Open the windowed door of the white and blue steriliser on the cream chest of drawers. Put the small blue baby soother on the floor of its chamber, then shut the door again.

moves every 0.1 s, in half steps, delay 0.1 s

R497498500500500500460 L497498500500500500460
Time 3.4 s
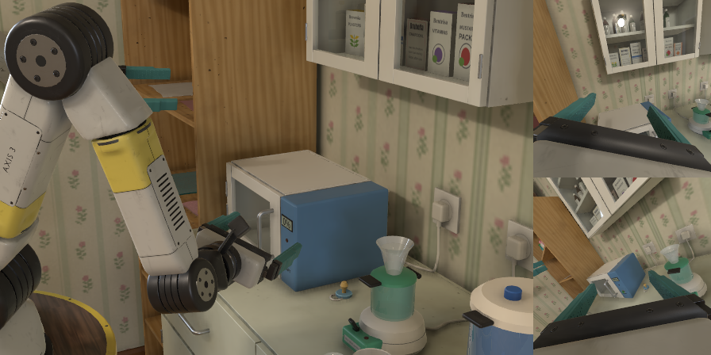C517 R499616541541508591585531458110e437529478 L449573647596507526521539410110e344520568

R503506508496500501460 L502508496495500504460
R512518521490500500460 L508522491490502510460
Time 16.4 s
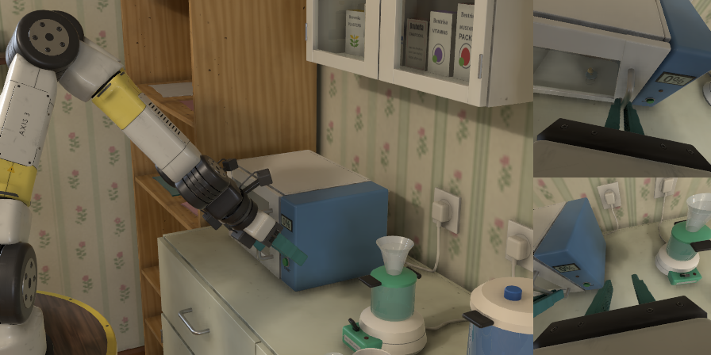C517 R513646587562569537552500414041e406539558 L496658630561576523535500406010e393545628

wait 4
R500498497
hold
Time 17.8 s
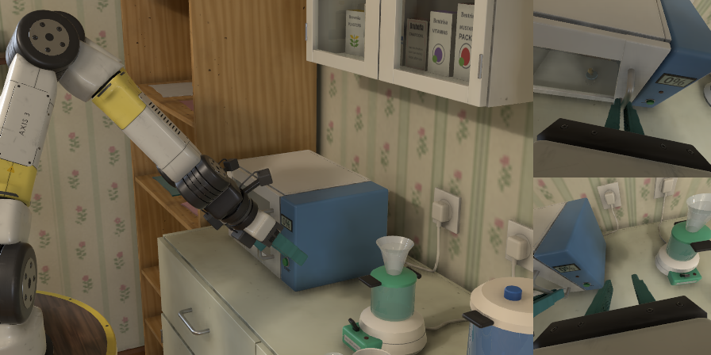C517 R513646587562569537552500414041e406539558 L496658630561576523535500406010e393545628

hold
L499498496
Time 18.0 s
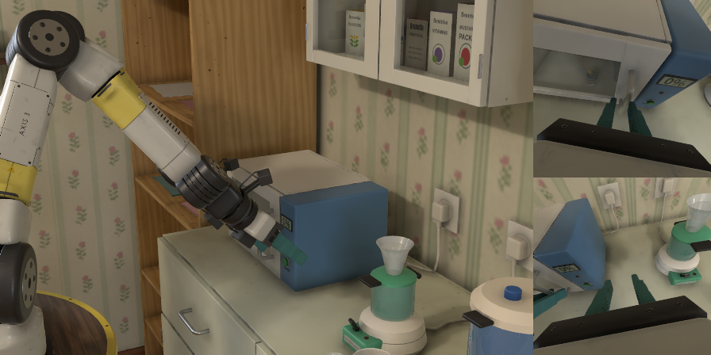C517 R513646587562569537552500414041e406539558 L496658631561576523535500406030e393545628

L488496491
L470492485
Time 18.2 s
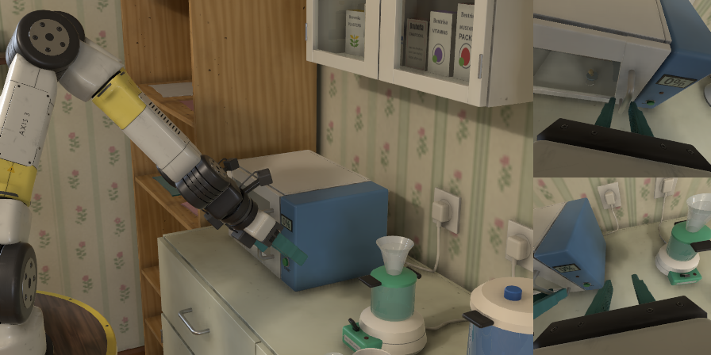C517 R513646587562569537552500414041e406539558 L496658630561576523535500406030e392545628

L450482478
L433472474
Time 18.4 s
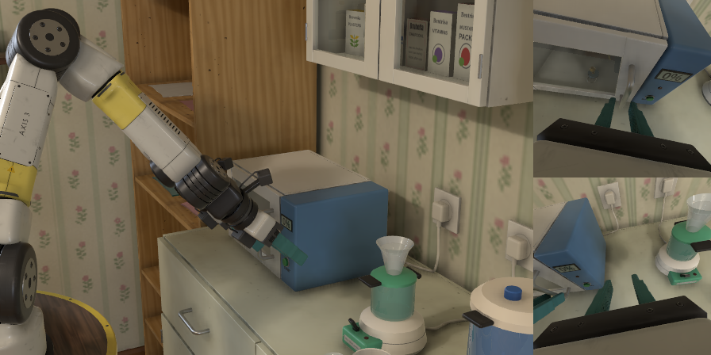C517 R513646587562569537552500414041e406539558 L490656628561575523535500406030e388542626

L432466472500502500500
L439464474
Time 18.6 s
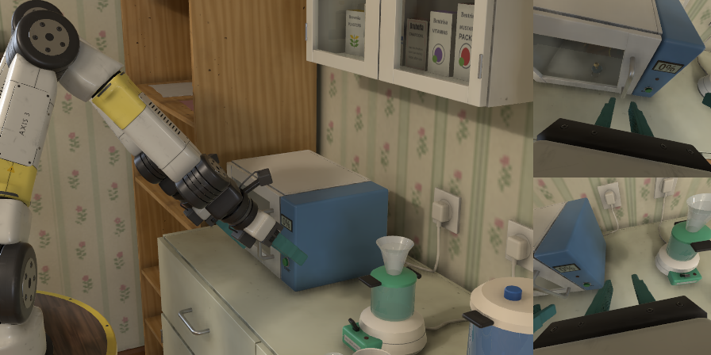C517 R513646587562569537552500414041e406539558 L483653625562575523534500406030e382537622

L450468478
L461474482
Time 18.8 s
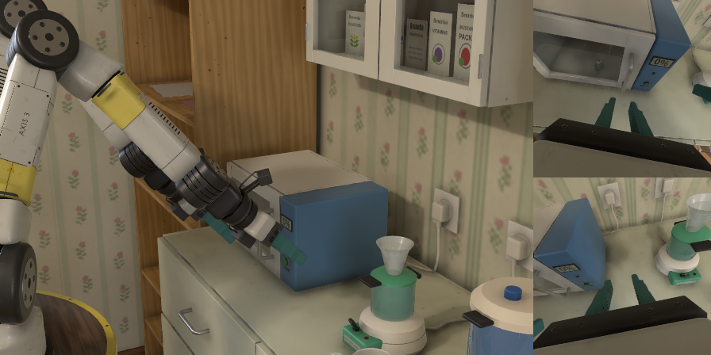C517 R513646587562569537552500414041e406539558 L477649623562575523534500406030e376532616

L476484489
L488494494
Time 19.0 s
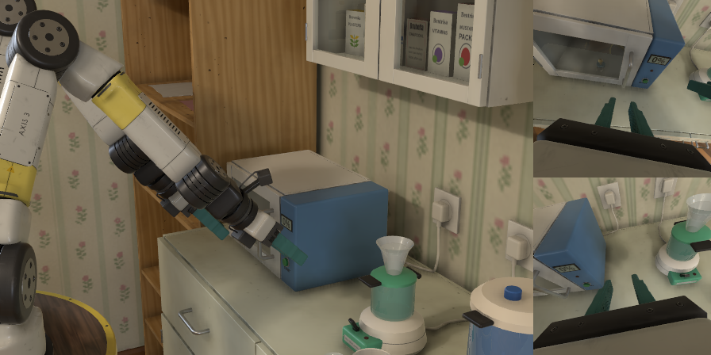C517 R513646587562569537552500414041e406539558 L474647622562575523534500406030e374530613

hold
hold
